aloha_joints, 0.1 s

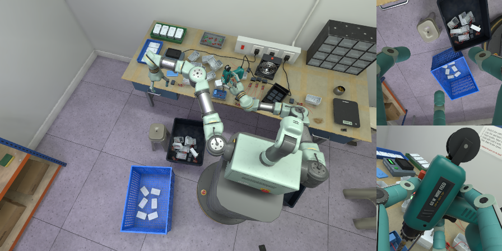R joints 74 -2 -100 85 -14 -53 -146, 589 268 241, 70 71 3, 71 -70 -7, 55, tips 0 -37 147, 19 20 152, -37 21 149. L joints 102 26 90 62 -66 -110 55, 392 685 235, 0 0 -100, 29 -96 0, 88, tips 0 52 147, 45 -26 147, -45 -26 147. Torso joints 354. Base. Camera -267 236 1275, 39 15 -91, 31 -95 -2
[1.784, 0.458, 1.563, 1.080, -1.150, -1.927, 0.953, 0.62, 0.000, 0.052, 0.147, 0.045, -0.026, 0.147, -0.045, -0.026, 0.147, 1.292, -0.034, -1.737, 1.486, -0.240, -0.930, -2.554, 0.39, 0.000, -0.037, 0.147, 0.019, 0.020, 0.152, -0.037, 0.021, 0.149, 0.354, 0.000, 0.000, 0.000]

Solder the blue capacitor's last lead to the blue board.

[1.785, 0.457, 1.563, 1.081, -1.150, -1.927, 0.951, 0.62, 0.000, 0.052, 0.147, 0.045, -0.026, 0.147, -0.045, -0.026, 0.147, 1.311, -0.030, -1.705, 1.530, -0.156, -0.985, -2.570, 0.28, 0.000, -0.021, 0.143, 0.009, 0.003, 0.147, -0.024, 0.013, 0.147, 0.354, 0.000, 0.000, 0.000]
